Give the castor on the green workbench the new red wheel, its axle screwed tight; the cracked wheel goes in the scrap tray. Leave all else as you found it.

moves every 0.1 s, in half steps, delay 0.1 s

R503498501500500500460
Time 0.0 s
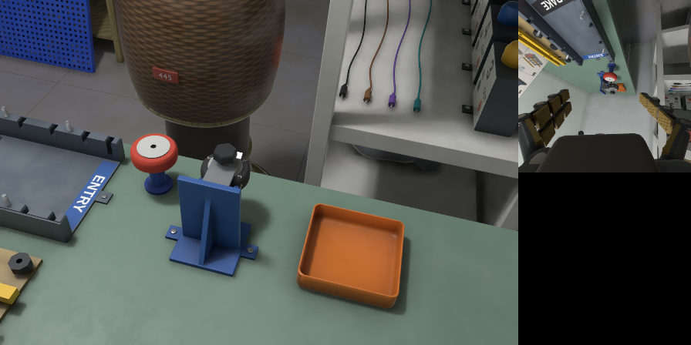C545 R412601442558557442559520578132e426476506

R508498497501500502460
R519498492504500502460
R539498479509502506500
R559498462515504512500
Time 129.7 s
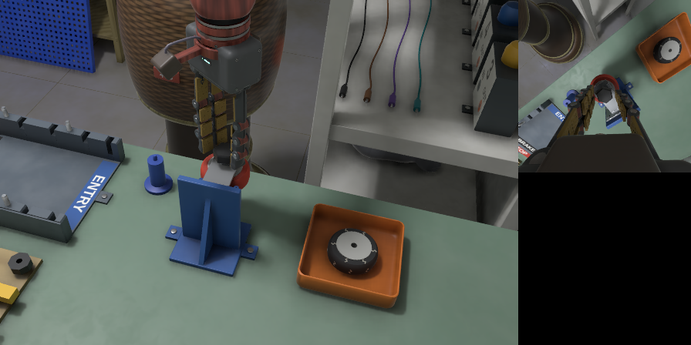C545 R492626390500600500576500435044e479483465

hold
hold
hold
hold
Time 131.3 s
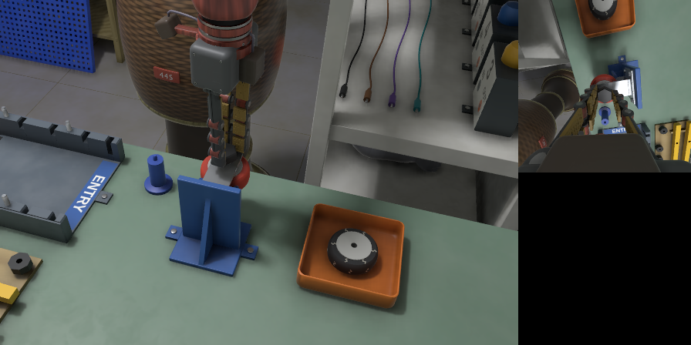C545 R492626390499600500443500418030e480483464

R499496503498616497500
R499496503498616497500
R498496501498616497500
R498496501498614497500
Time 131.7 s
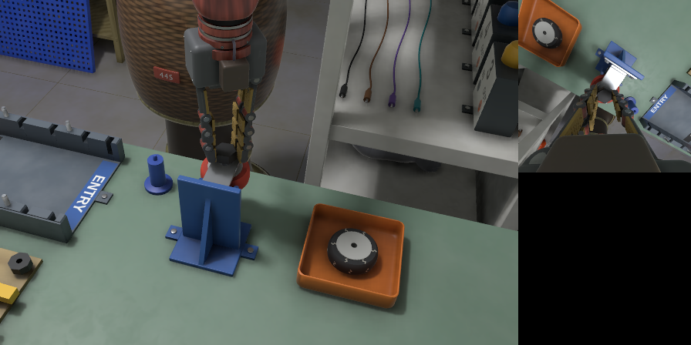C545 R492626390499600500403499477030e480483464

R498496501498614497500
R498496501498616497500
R499496503498616497500
R498496504498614497500
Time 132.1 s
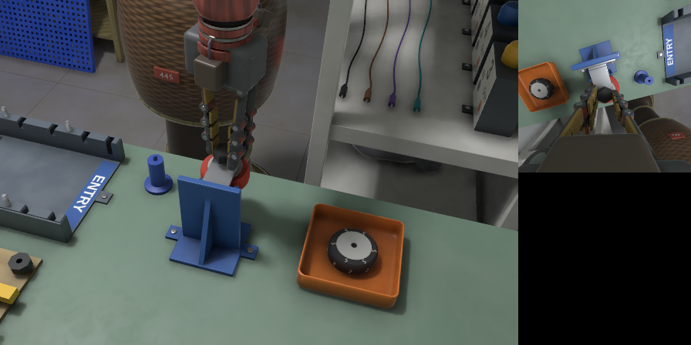C545 R492626390499600501424499565030e480483464

R498496504498614497500
R498496504496616498500
R498496504496616498500
R498496504496616498500
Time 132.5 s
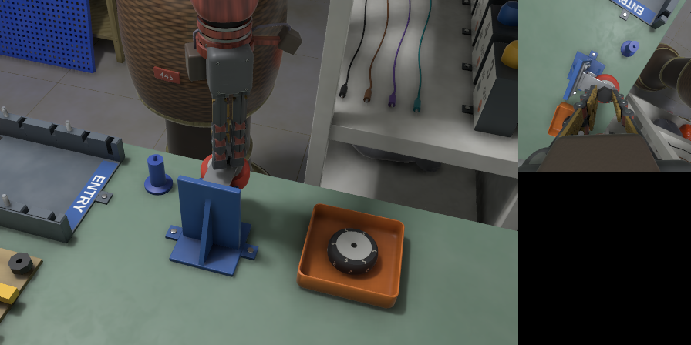C545 R492626390500600501497499600030e479483464

R498496504496616498500
R498496504497614499500
R498496504497608499500
R498496504499596498514
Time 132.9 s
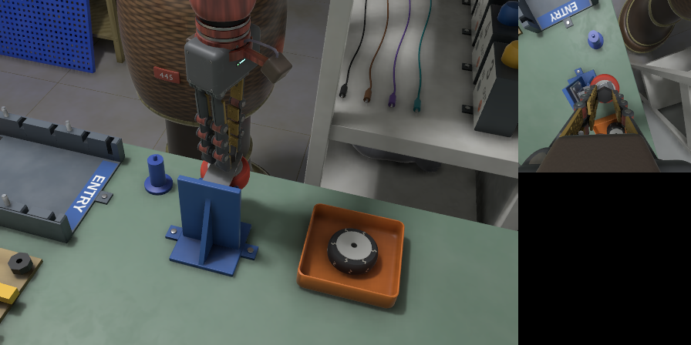C545 R492626390501600500572499570030e479483464

R498496504500560500500
R498496504498526501500
hold
Re503500483
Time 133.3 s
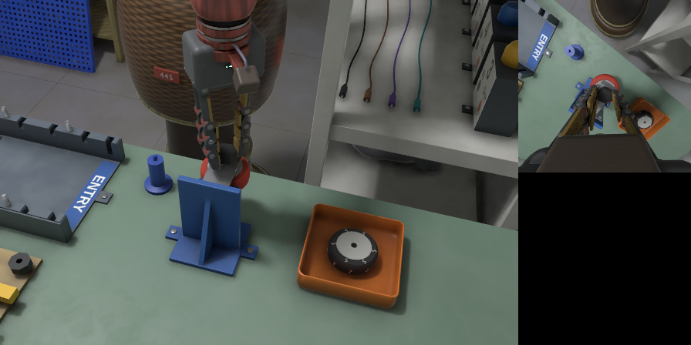C545 R492626390500600500592500539033e479483465

hold
R501498502
hold
hold
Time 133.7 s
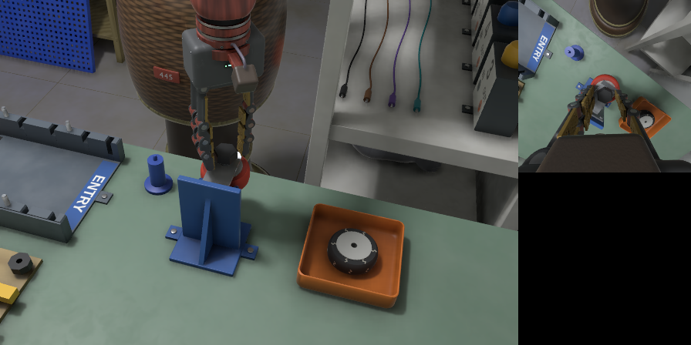C545 R492626390500600500592500539044e480482464

hold
R498496504500470500500
R499498503500438500500
R499498503500410500500
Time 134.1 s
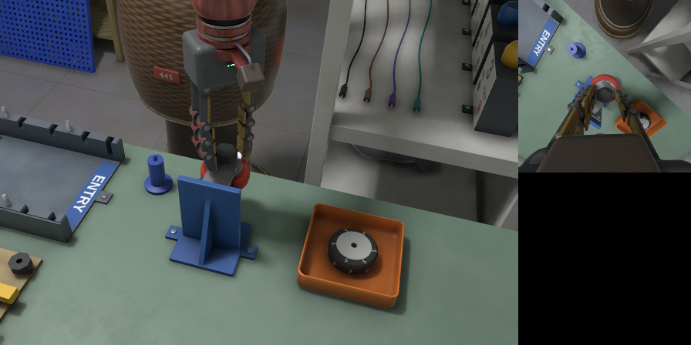C545 R492626390500600500582500557044e479482464

R499496503500394500500
R498496501498386501500
R498496501498386501500
R498496504499386503500
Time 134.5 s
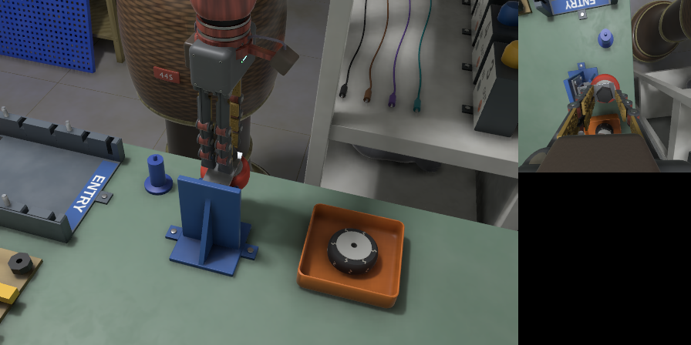C545 R492626390500600499526500596044e479482464

R498496504499384503500
R499496503500384500500
R499498503500386500500
R498496501498386501500
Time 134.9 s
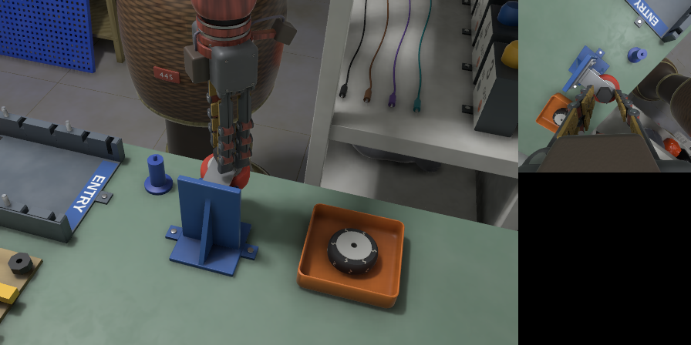C545 R492626390501600500446501584044e479482464

R498496504499384503500
R498496504499384503500
R499498503500384500500
R499498503500386500500
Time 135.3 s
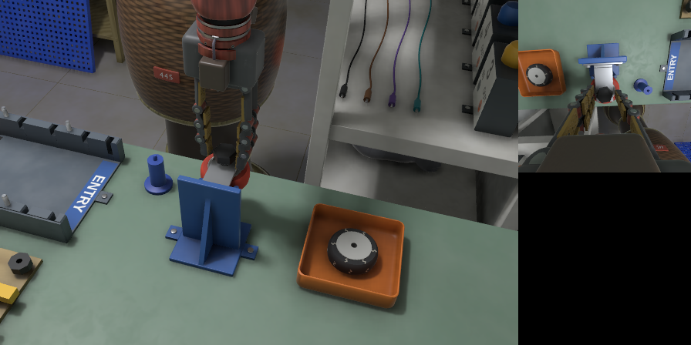C545 R492626390501600500400501506044e479483464

R498496501498386501500
R499496503499384503500
R499496503499384503500
R499496503498384501500
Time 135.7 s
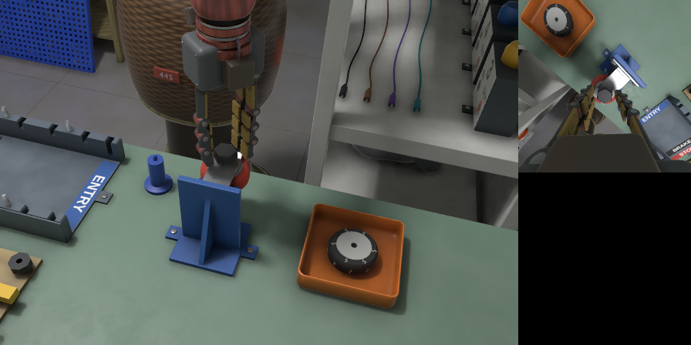C545 R492626390500600500428500430044e480483464

R498496504498386501500
R498496504498386501500
R499498503501384502500
R498498501501384502500
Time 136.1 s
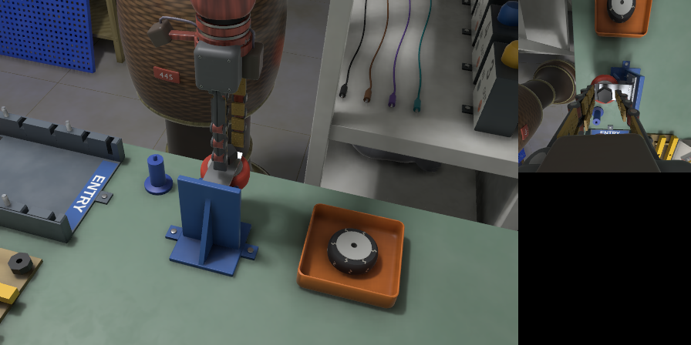C545 R492626390500600500504500400044e479483464

R498498501498386501500
R499496503498392501500
R499494506498404501475
R499496503500440500500
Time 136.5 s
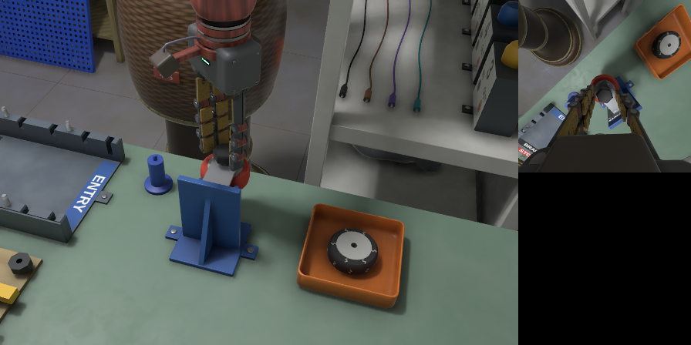C545 R492626390500600500567500426044e479483464

R499498503500476500500
R498498501500494500500
hold
hold
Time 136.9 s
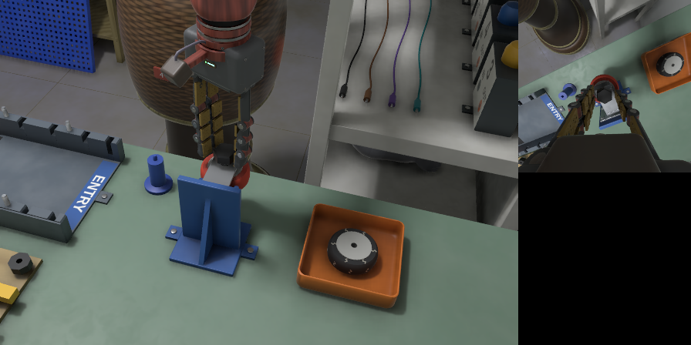C545 R492626390500600500580500440041e479483464

hold
hold
hold
R499496503500526500500
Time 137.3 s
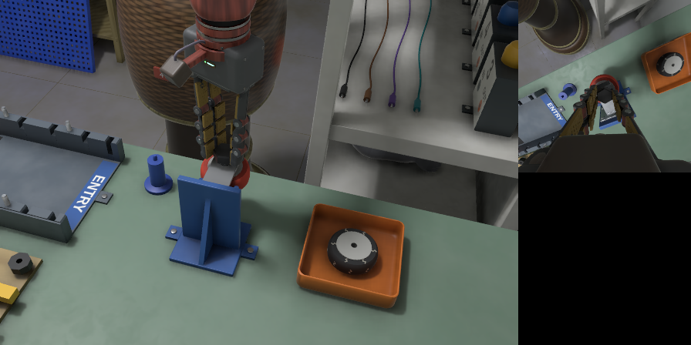C545 R492626390500600500580500440030e479483464

R499496503500552500500
R499496503499574498500
R499496503499586498500
R499496503501590497500
